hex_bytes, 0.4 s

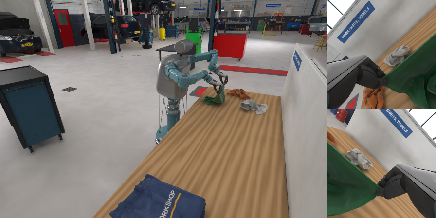R 496 650 1590, 22 97 -11, 86 -24 -45, 0, tips 13 37 125, 22 48 125, 4 49 126. L 618 647 1825, 21 97 -11, -86 23 45, 0, tips 15 -40 125, 22 -52 126, 4 -48 124. Base. Camera 1623, -1 45 89, 100 3 0

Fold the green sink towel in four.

8209065407788037FCFFF8008008008008008008008008007D26F255489C80480BFFF800800800800800800800800800800800800
